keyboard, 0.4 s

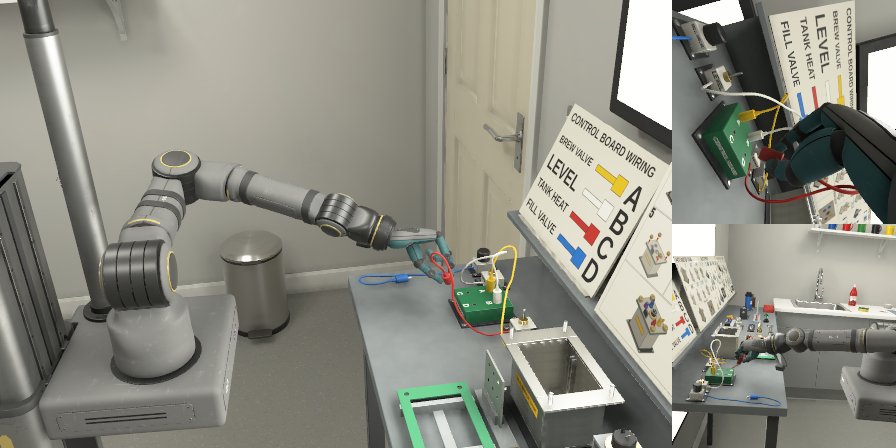R 155 634 1052, 48 76 -44, 88 -46 16, 3, tips 13 29 104, 14 51 105, 6 38 52. Base. Camera 718, -3 45 89, 100 6 0

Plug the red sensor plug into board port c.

> d14 f2 w17 k21 q20 j7 x3
